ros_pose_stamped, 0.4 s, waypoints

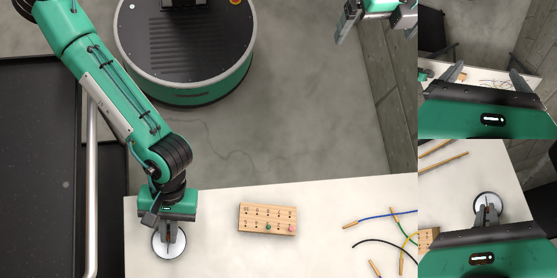R 892 -69 28, 56 -9 -83, -17 -99 -1, 9. L 617 317 305, 0 0 -100, 0 100 0, 110. Camera 991 1 912, -32 3 -95, 9 100 1
right_pose: {position: {x: 0.8917, y: -0.0692, z: 0.0283}, orientation: {x: 0.952, y: -0.084, z: 0.295, w: 0.020}}
right_gripper: {position: 0.0088}
left_pose: {position: {x: 0.6173, y: 0.3174, z: 0.3045}, orientation: {x: 0.000, y: -1.000, z: 0.001, w: 0.001}}
left_gripper: {position: 0.1100}

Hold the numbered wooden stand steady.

right_pose: {position: {x: 0.8909, y: -0.0694, z: 0.0220}, orientation: {x: 0.951, y: -0.088, z: 0.296, w: 0.017}}
right_gripper: {position: 0.0198}
left_pose: {position: {x: 0.6177, y: 0.3171, z: 0.3042}, orientation: {x: 0.000, y: -1.000, z: 0.000, w: 0.001}}
